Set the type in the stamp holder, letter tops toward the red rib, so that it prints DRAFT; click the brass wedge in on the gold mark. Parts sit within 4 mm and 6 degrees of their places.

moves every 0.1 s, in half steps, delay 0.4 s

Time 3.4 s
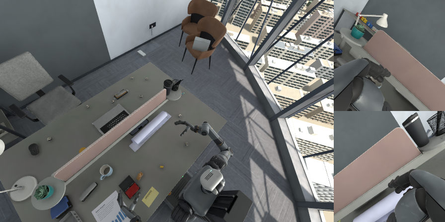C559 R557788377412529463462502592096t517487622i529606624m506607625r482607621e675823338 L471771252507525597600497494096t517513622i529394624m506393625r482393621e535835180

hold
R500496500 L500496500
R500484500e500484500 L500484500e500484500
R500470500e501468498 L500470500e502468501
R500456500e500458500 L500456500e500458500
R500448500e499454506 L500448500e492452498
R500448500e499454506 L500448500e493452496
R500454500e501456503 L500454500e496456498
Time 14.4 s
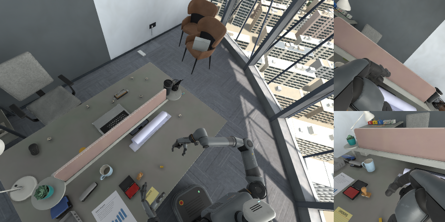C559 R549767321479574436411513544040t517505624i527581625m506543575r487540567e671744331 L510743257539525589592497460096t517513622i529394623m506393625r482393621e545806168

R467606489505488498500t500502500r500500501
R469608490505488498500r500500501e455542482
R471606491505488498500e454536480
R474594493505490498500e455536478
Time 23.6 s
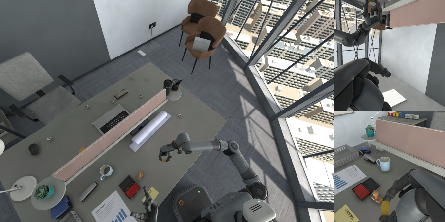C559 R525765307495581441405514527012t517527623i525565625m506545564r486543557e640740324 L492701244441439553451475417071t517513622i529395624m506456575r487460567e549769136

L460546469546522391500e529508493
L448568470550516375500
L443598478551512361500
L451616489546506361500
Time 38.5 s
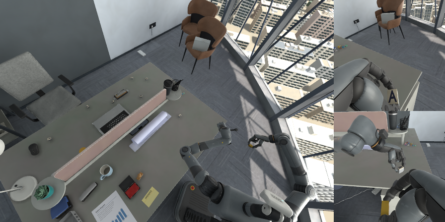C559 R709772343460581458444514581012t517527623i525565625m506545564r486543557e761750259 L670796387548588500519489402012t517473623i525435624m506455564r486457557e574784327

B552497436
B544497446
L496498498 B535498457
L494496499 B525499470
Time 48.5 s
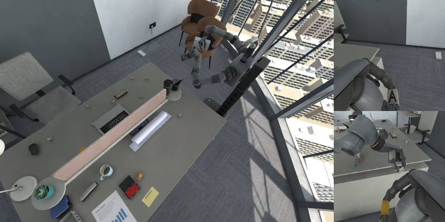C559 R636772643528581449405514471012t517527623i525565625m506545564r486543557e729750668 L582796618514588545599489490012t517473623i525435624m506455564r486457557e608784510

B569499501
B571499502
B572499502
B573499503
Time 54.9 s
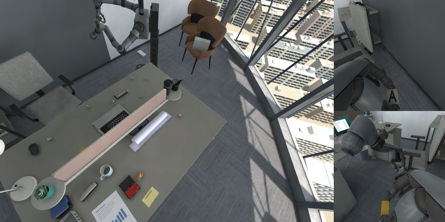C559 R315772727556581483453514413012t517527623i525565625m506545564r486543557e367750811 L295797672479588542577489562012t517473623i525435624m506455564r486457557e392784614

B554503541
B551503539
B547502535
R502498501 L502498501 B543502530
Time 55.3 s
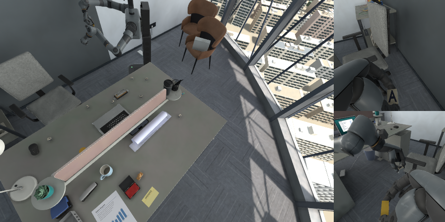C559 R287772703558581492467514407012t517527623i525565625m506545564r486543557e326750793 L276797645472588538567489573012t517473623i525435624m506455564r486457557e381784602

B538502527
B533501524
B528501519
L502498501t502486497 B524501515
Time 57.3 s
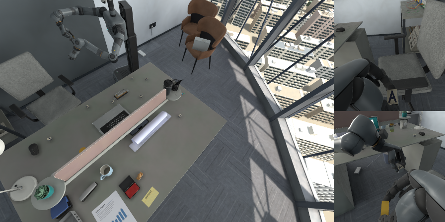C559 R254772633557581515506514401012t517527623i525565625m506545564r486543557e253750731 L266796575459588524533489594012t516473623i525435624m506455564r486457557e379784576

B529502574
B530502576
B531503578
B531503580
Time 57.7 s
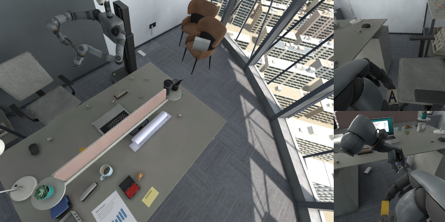C559 R261772602552581527526514405012t517527623i525565625m506545564r486543557e240750698 L285797547455588516513489599012t516473623i525435624m506455564r486457557e395784572

B531503579
B531502577
B530502575
B528502573
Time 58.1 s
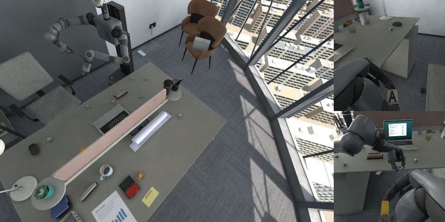C559 R277772568544581538549514414012t517527623i525565625m506545564r486543557e234750656 L313796521453588504489489599012t516473623i525435624m506455564r486457557e414784572

B527502570
B525502566
B524502560
B522502555
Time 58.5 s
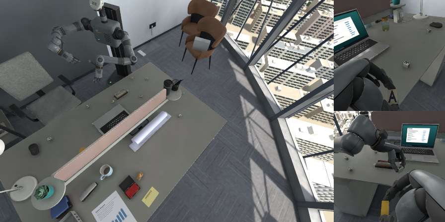C559 R298772542535581547566514426012t517527623i525565625m506545564r486543557e238750614 L344797504453588494468489594012t516473623i525435624m506455564r486457557e433784576

B520502549
B517501542
R498498504 L497498501t504485496 B514501536
B511501530
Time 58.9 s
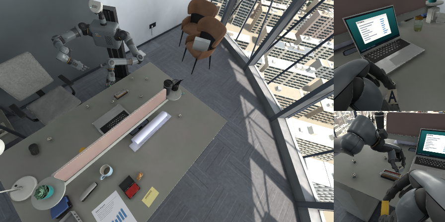C559 R325772521524581554581514443012t517527623i525565625m506545564r486543557e250750579 L377797494455588484448489585012t516473623i525435624m506455564r486457557e449784584

B508501523
B506501516
R497498501 L497498501 B503501508
hold
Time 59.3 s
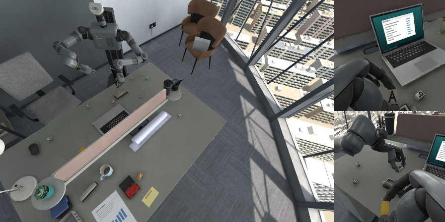C559 R347772509515581557589515456012t517527623i525565625m506545564r486543557e261750558 L403797491459588477435489575012t516473623i525435624m506455564r486457557e457784590

hold
hold
hold
hold
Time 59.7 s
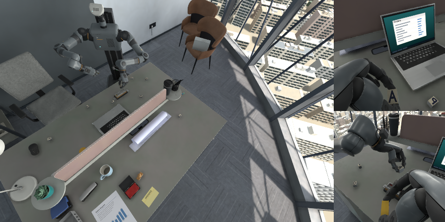C559 R354772507512581557591514461012t517527623i525565625m506545564r486543557e266750551 L411796491460588475432489572012t517473623i525435624m506455564r486457557e460784592

R500500500
L499500502
hold
hold
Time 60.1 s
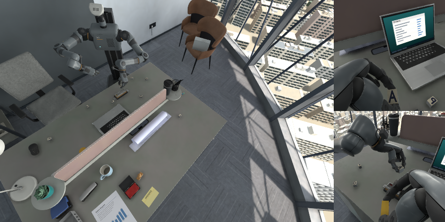C559 R353772507512581557591514460012t517527623i525565625m506545564r486543557e266750551 L410796491460588475432489572012t517473623i525435624m506455564r486457557e460784592

L497504505500496500500
L493512510501490498500
L485524515501484498500
L481536517501476498500
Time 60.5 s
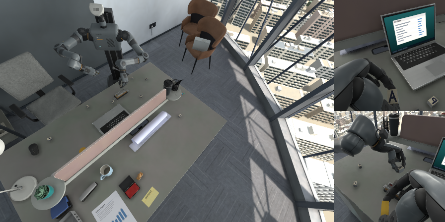C559 R354772507512581557591514461012t517527623i525565625m506545564r486543557e266750551 L411796491460588475431489572012t517473623i525435624m506455564r486457557e460784593

L482552520502470496500
L484560516502468496500
L488558514502472496500
L490550510502480496500
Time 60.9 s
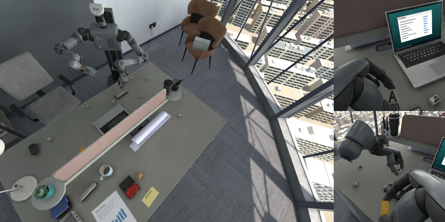C559 R354772507512581557591514461012t517527623i525565625m506545564r486543557e266750551 L409800493463589472425489565012t517473623i525435624m506455564r486457557e459786593

L494536506501488498500
L499522502500494500500e496504500
L500512500e501498498
hold
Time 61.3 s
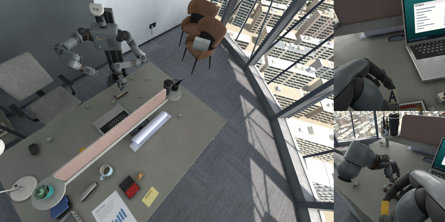C559 R354772507512581557591514461012t517527623i525565625m506545564r486543557e266750551 L406811496471590466414490549012t517473623i525435624m506455564r486457557e453792592

hold
hold
L499498502
L499500502
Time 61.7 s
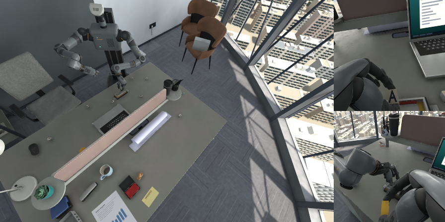C559 R354772507512581557591514461012t517527623i525565625m506545564r486543557e266750551 L405817497474590465411491544012t517473623i525435624m506455564r486457557e452794592

L495512497
L489522494498502499500
Rt502515497 L491528495
L496528498
L500522500
L499514502
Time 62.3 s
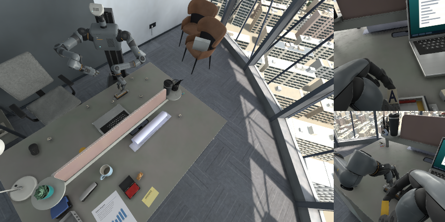C559 R354772507512581557591514461012t517527623i525565625m506545564r486543557e266750551 L404818496473590465411491544012t517473623i525435624m506455564r486457557e451794592

L498506504
L495502504
L496504503
Rt504516496 L499508502
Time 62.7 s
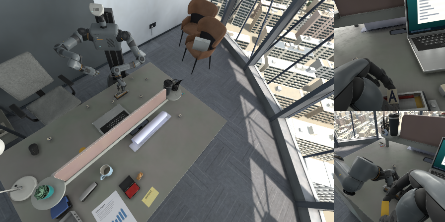C559 R354772507512581557591514461012t516526624i525564625m506545564r486543557e266750551 L404824496474590465411491545012t517473623i525435624m506455564r486457557e450796593

L499510502
L500510500t502486496
L501508498
hold
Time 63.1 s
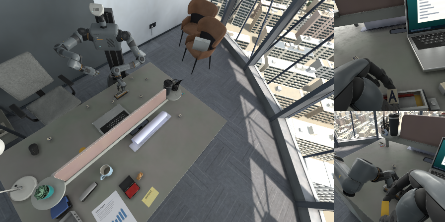C559 R354772507512581557591514461012t516526624i525564625m506545564r486543557e266750551 L403824496474590465411492545012t517473623i525435624m506455564r486457557e450796593

L500502500
hold
hold
L500500500t501493499i499507498
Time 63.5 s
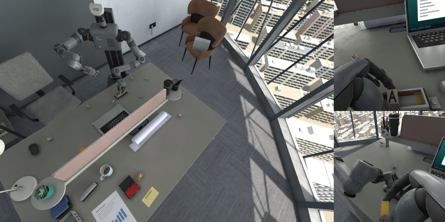C559 R354772507512581557591514461012t516526624i525564625m506545564r486543557e266750551 L403826496474590465411491545012t517473623i525435624m506455564r486457557e450797594

L500498500t500500501i500501500
L500496500t500501500i500499500
L500494500t500501500i500498500
L500492500t500501499i500498500
L500488500t500502500i500497500
L502480501t501508500i501492500m500501504r500501504e507490495
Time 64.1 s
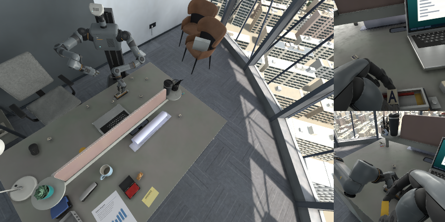C559 R354772507512581557591514461012t516526624i525564625m506545564r486543557e266750551 L403826496474590465411492545013t516474623i525435624m506455564r486457557e450797594

L504472500t501509500i501491500m500500506r500501505
L514460503501504498500m500500506r500501505
L529450505503506495500m500500506r500501505
L548448508506510494500m500501505r500501505
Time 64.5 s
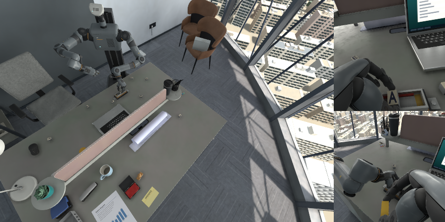C559 R354772507512581557591514461012t516526624i525564625m506545564r486543557e266750551 L403825496473590465411491545016t516476623i525432625m506455564r486457557e450797594

L563448509508512493500i500499500m500501504r500501504
L576454512509514491500e548460521
L582464513510516490500e550458530
L580476512509514491500e544464533
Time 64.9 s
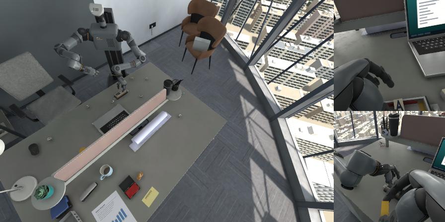C559 R354772507512581557591514461012t516526624i525564625m506545564r486543557e266750551 L406818496474590466412492546028t517484623i526424625m506455570r487458562e453793593

L569486510507512492500
L551494507504508493500
L531500506503504495500
Rt505517495 L515500501
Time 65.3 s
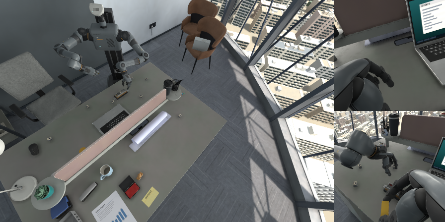C559 R354772507512581557591514461012t516526624i525564625m506545564r486543557e266750551 L422807499477594474417495555029t517485623i526423625m506456574r487460566e463786598

hold
L500500500500500500500
Rt503516496 L499500502
B500500499
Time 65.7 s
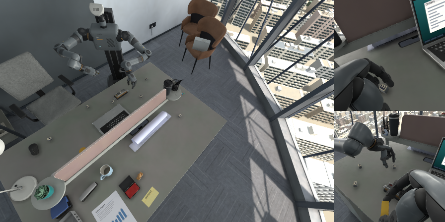C559 R354772507512581557591514461012t516526624i525564625m506545564r486543557e266750551 L434806501480596479420497561029t517485623i526423625m506456574r487460566e468781603

B500500489
B499500471
R496500500 L496500498 B499500453
B500500445
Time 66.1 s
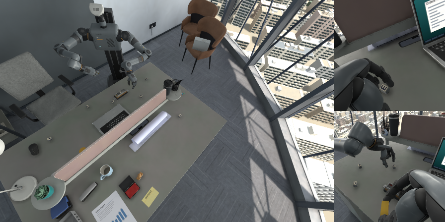C559 R354772507512581557591514461012t518526624i525564625m506545564r486543557e266750551 L434806501480596480421497561029t517485623i526423625m506456574r487460566e468781603

B501500450
L500500500 B500500463
B501500483
R506498501 L505500503 B504500495
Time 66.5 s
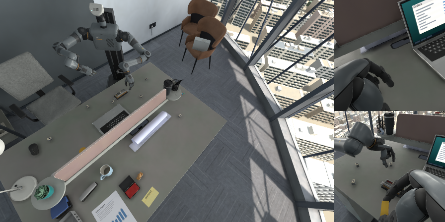C559 R344772507516581556588515454012t517526624i525564625m506545564r486543557e259750558 L424806495478596481425496566029t517485623i526423625m506456574r487460566e465781595

L506500501 B509500491
B516500476
L497502496 B523499460
R493502496 L493500496 B529498445
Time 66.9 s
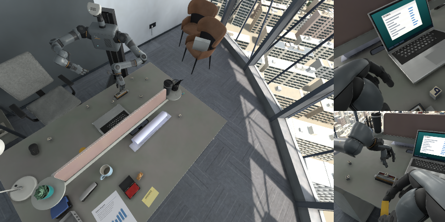C559 R327772509523581554582514444012t517526624i525564625m506545564r486543557e250750569 L405806488477596484433497575029t517485623i526423625m506456574r487460566e458781582

B535497434
R496500500 L496500500 B540496428
R497500501 B544496423
L496502498 B547495419
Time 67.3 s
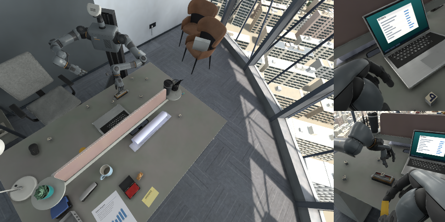C559 R325772505523581553581514443012t517526624i525564625m506545564r486543557e247750566 L403806483476596484435497576029t517485623i526423625m506456574r487460566e456781572

L497500501500502500500 B550494416
L496498500 B552494415
L497498501 B554494416
R497500501 B554494418
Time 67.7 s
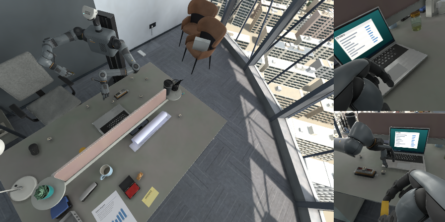C559 R295772495534581548568514428012t517526624i525564625m506545564r486543557e232750571 L367806458474596489451497587029t517485623i526423625m506456574r487460566e438782538

B553494419
B550494424
B548494429
B545495436
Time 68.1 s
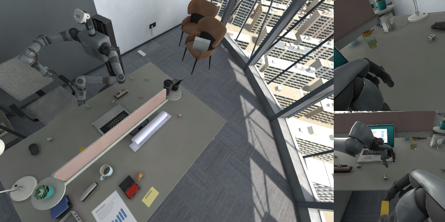C559 R257772492545581538548514414012t517526624i525564625m506545564r486543557e215750580 L317806437472596496475496597029t517485623i526423625m506456574r487460566e406781498

R502498501 L502498501 B541496444
B536496452
L504498500 B530497459
R504498502 B523497469
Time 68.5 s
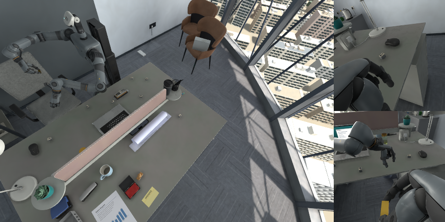C559 R219772497553581526526514404012t517526624i525564625m506545564r486543557e200750594 L265806430472596503499496600029t517485623i526423625m506456574r487460566e366781467

R506496501 L506496501 B517497479
L507498499500498500500 B510498489
R504498497 B504498499
hold
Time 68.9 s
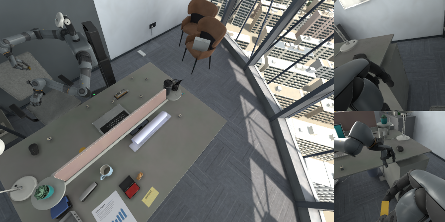C559 R194772505556581517510514402012t517526624i525564625m506545564r486543557e191750604 L228806432473596508516496599029t517485623i526423625m506456574r487460566e334781452

hold
R502498501
hold
L500500500
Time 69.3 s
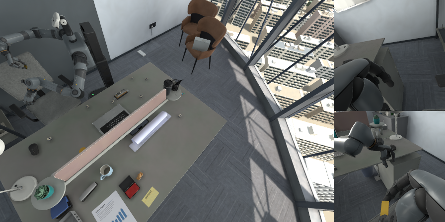C559 R187772507557581515505514401012t517526624i525564625m506545564r486543557e188750606 L218806432474596509519496598029t517485623i526423625m506456574r487460566e325781448

hold
hold
hold
hold
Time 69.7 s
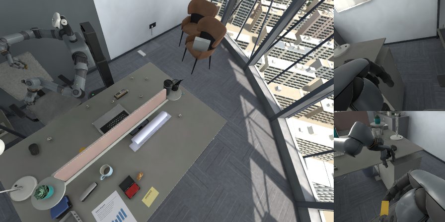C559 R188772507557581515506514401012t517526624i525564625m506545564r486543557e188750605 L219806432473596509519496598029t517485623i526423625m506456574r487460566e326781448

L507502490499502497500 B500500500
L516504479497506496500
L529508459497510494500
L541512442494512490500
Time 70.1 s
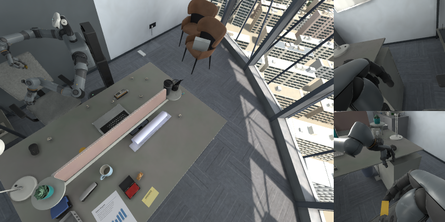C559 R188772507557581515505514401012t517526624i525564625m506545564r486543557e188750606 L219806433473596509519496598029t517485623i526423625m506456574r487460566e325781448

L551516428492516489500
L557518420491518488500e553466495
L562520415490520485500e555460496
L560518414490520485500
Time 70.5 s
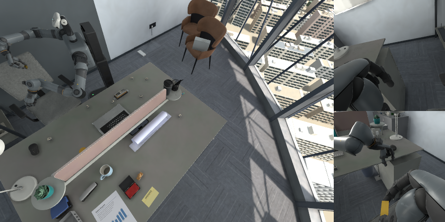C559 R188772508557581515505514401012t517526624i525564625m506545564r486543557e189750606 L221807430475597508522497597029t517485623i526423625m506456574r487460566e329780447

L560518414489520487500
L562518415489520487500
L562520415489520487500
L560520414488518489500
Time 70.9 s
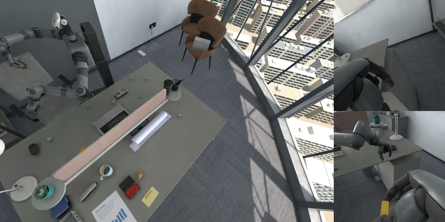C559 R188772507557581515505514401012t517526624i525564625m506545564r486543557e188750606 L234811411487599504535501593029t517485623i526423625m506456574r487460566e340773446

L561520417485518490500
L561520417485520490500e516476500
Rt502517496i499485495 L562520415485520490500
L561518417485518490500
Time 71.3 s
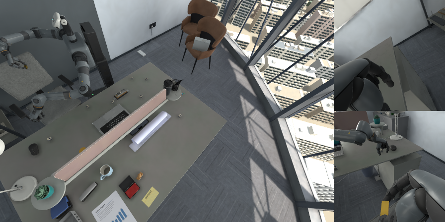C559 R188772507557581515505514401012t517526624i525564625m506545564r486543557e188750606 L248815392497600497550504587029t517485623i526423625m506456574r487460566e347767447

L555518428487518491500
L548514437488516493500
L534510455491510495500
L522508473495506497500
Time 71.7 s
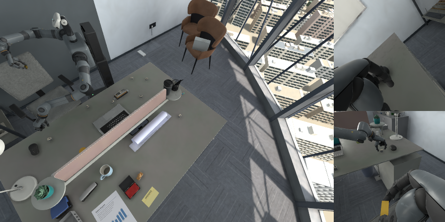C559 R188772507557581515505514401012t517526624i525564625m506545564r486543557e188750606 L261820373504599487562508578029t517485623i526423625m506456574r487460566e351763447

L509502487
hold
hold
hold
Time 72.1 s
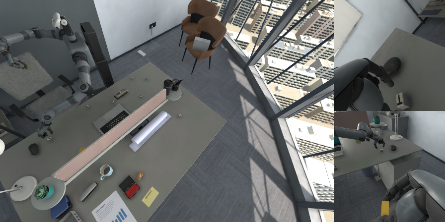C559 R188772507557581515505514401012t516527624i525564625m506545564r486543557e188750606 L271823360507597479570510570029t517485623i526423625m506456574r487460566e350763447

L496508498t500499500
L492516493t500495500i500505500
L490526490498498499500t500498500i500502500
L488532489t500497500i500503500
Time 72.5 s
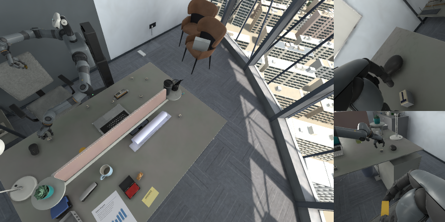C559 R188772507557581515505514401012t516527624i525564625m506545564r486543557e188750606 L273823357507597477572511569029t517485623i526423625m506456574r487460566e350763447

L490534493500498500500t500491499i499508499m500500498r500500498
Rt505517496 L495528497500498500500t500499500i500502500m500500501r500501500
L500522500i500499500m500500501r500500501
L500512500
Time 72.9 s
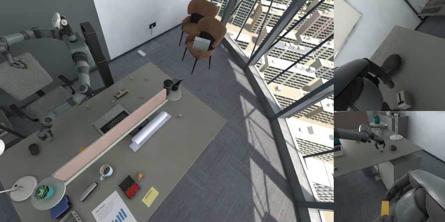C559 R188772507557581515505514401012t516527624i525564625m506545564r486543557e188750606 L271828356508597477571511569025t517482623i526425625m506456574r487460566e348766446

hold
hold
L500500500
hold
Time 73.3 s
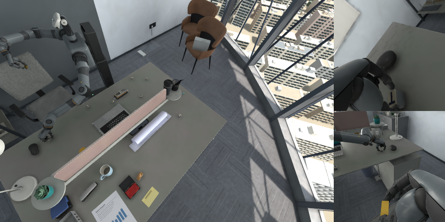C559 R188772507557581515505514401012t517526624i525564625m506545564r486543557e188750606 L270833355508597477571511570022t517480623i526428625m506456575r487460567e344770446

Lt500498500i500502500
Lt500496500i500504500
hold
Lt500496500i500504500
Rt503516496 Lt500497500i500504500
Lt500497500i500504500
Lt500497500i500504500
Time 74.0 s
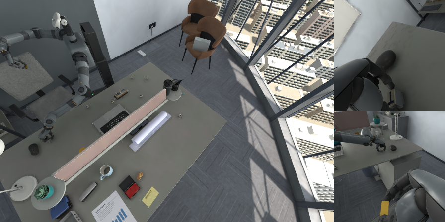C559 R188772507557581515505514401012t517526624i525564625m506545564r486543557e188750606 L270834355508597477571511570020t517479623i526429625m506456575r487460567e344771446

Lt500497500i500504500
Lt500498500i500502500r500500499
Lt501492498i500508497m500500497r500500497
Lt501486497i499513496
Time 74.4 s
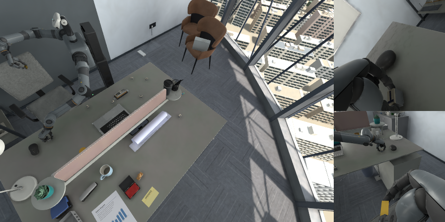C559 R188772507557581515505514401012t517526624i525564625m506545564r486543557e188750606 L270834355508597477571511570015t517476623i525433625m506456575r487460567e344771446

Lt501485496i499513495m500500497r500500497
Rt503517495 L500498500t502485496i499514496m500500497r500500497
L500492500t503485496m500500497r500500497
L500484500m500500497r500500497
L500474504500504500500i499515495m500500497r500500497
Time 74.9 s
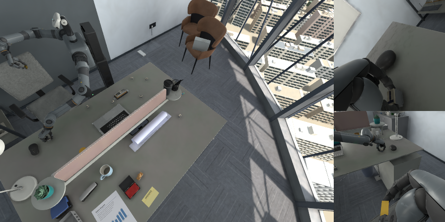C559 R188772507557581515505514401012t517526624i525564625m506545564r486543557e188750606 L270834355508597477571511570012t516474623i525435624m506456572r487460564e344771446

L497466510500508500500
L491462520500516500500m500500497r500499497
L487464527500522500500
L484470534500530500500m500500497
